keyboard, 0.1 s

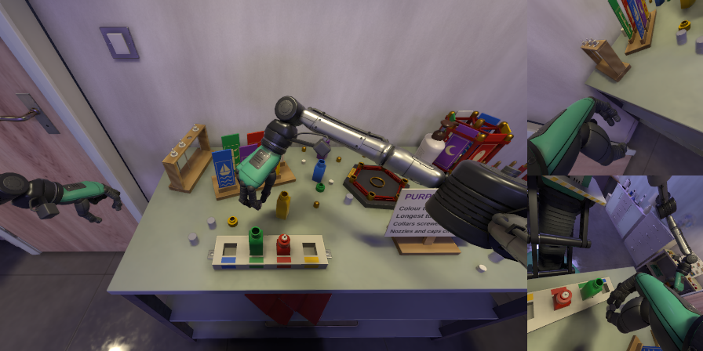R -12 409 328, -1 100 0, -75 -1 -66, 8, tips 15 34 124, 24 57 126, 7 57 125, -10 43 56, -22 41 51. L -459 513 370, 0 100 1, -50 1 -86, 39, tips 15 -20 124, 24 -74 126, 6 -73 125, -10 -40 66, -21 -39 60. Base. Head 0 40. Camera 1361, 0 70 72, 100 0 0

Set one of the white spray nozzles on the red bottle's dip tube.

R> d9 s8 q4 x8 L> x1
